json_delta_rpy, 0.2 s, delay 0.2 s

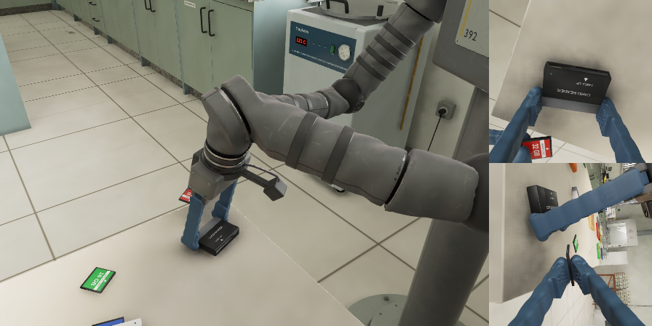R 681 33 46, 63 74 -22, 14 17 97, 2. L 679 110 19, 19 -20 -96, 73 68 0, 68. Camera 726 647 492, -18 -82 -54, -98 22 -1

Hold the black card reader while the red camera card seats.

{"right": {"position": {"x": -2.6, "y": -1.6, "z": 0.7}, "grip": 0.00}, "left": {"position": {"x": 0.4, "y": 0.6, "z": 11.1}, "rotation": {"roll": 0.0, "pitch": 0.1, "yaw": 1.0}, "grip": 0.47}}
